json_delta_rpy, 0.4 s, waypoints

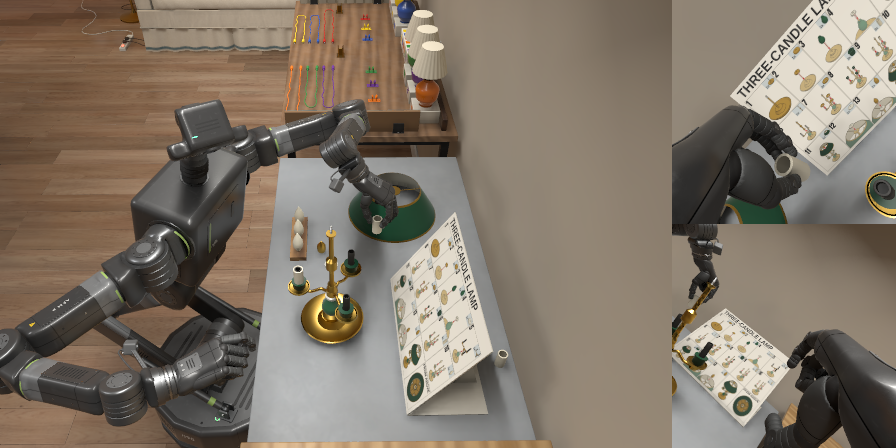R 368 -372 297, 47 52 -71, 48 52 70, 37, tips 15 11 113, 15 83 114, 6 44 74, -10 40 66, -21 39 59. L 490 138 256, 1 1 -100, -99 -10 -1, 17, tips 15 -30 125, 25 -61 126, 6 -62 125, -10 -43 56, -22 -42 51. Base. Camera 732 -849 1197, -25 68 -69, 94 34 0

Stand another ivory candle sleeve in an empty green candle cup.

{"right": {"position": {"x": -0.2, "y": -0.3, "z": 0.0}, "thumb": {"thumb_x": -0.1, "thumb_y": -0.1, "thumb_z": 0.0}, "middle": {"middle_x": 0.0, "middle_y": 0.0, "middle_z": 0.1}, "ring": {"ring_x": -0.1, "ring_y": -0.2, "ring_z": -0.4}, "little": {"little_x": 0.6, "little_y": -0.3, "little_z": 0.1}}, "left": {"position": {"x": -33.3, "y": -62.8, "z": 0.0}, "rotation": {"roll": -0.2, "pitch": 0.6, "yaw": -8.6}, "grip": 0.02, "thumb": {"thumb_x": 2.2, "thumb_y": -14.1, "thumb_z": -4.1}, "index": {"index_x": -2.0, "index_y": 7.9, "index_z": -2.4}, "middle": {"middle_x": -0.1, "middle_y": 5.8, "middle_z": -2.3}, "ring": {"ring_x": -0.3, "ring_y": 0.6, "ring_z": 0.3}, "little": {"little_x": 0.5, "little_y": 0.4, "little_z": 0.4}}}
